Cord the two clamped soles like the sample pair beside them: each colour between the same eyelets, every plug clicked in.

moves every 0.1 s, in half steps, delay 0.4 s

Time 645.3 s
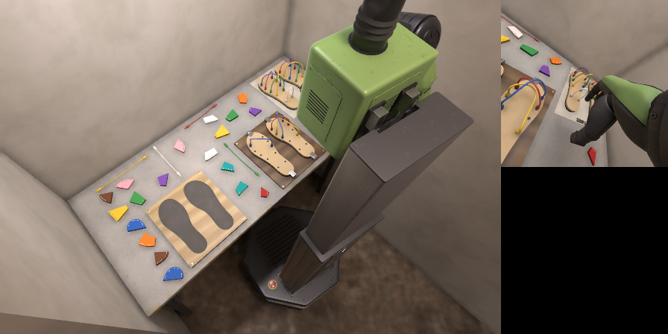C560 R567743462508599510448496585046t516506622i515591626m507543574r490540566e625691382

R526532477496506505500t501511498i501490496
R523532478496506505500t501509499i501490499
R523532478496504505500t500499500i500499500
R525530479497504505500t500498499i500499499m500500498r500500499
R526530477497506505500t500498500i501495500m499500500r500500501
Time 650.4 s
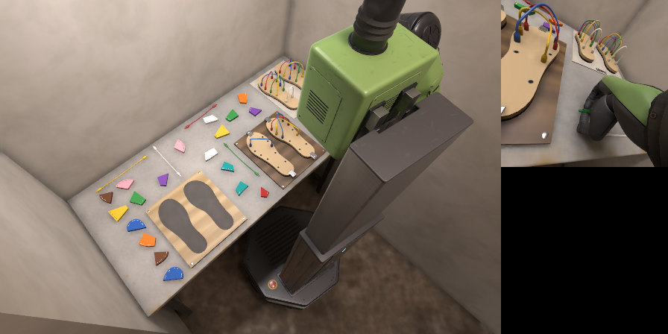C560 R589780444495600500465498594002t517534606i519558608m506544574r490540566e632686375

Rm500500497r500500497
Ri500497499m500500497r500500497
Rm500500497
Rm500500497r500500497
Rt501503499m500500497r500501498
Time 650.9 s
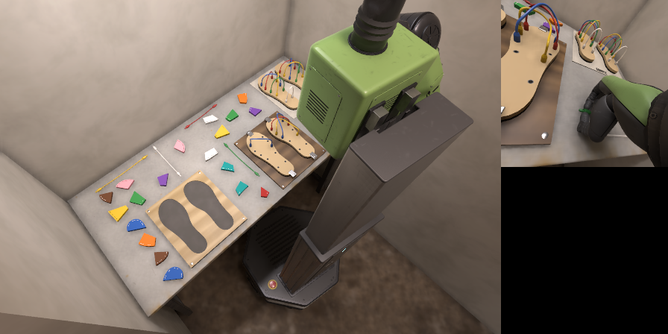C560 R589780444495600500465498594001t517535605i519557607m506544571r490540563e631686375

Rm500500497r500501498
hold
R501498498t500503499m500500498r500501499
R501492498
R494482495501500503500
R482474487501500507500
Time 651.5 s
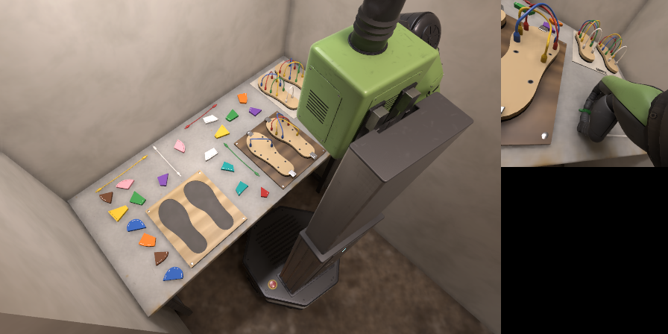C560 R589780444495600500465498594000t518535605i519557607m506544566r490541558e631686375

R463470481502496505500
R442472478503490499500
R439478480503484495500
R447482486504484491500
R464490492502484490500
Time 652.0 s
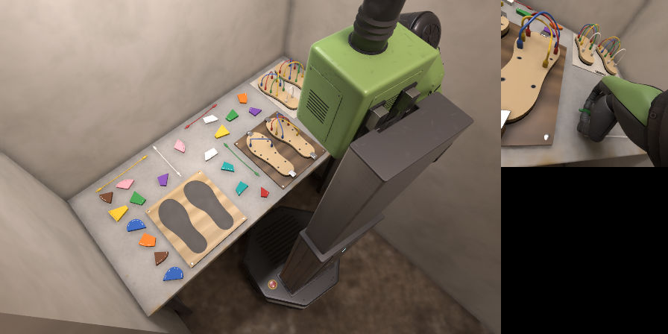C560 R586776443492600500465497594000t518535605i519557607m506544564r490542558e632684371

R480500495502486492500
R491506496503490495500
hold
R498502499t500501500i500498500
R498502499498500499500t500499500i500499500
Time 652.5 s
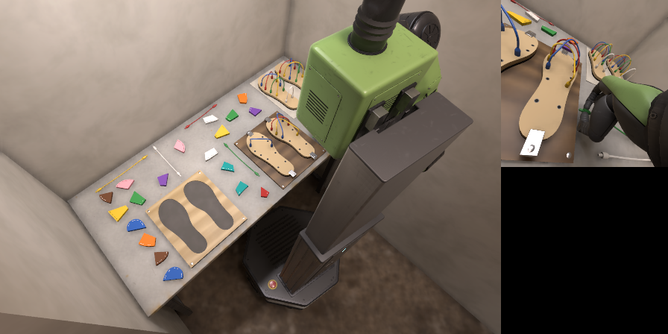C560 R574771439499600502452497588000t518535605i519557607m506544564r490542558e624687366

Rt500498500i500502500
R500500500500500500500t500497500i500503499
Rt500496501i499504500
Rt500498500i499504500m500500503r500499502
Rt500499500m500500506r500499505
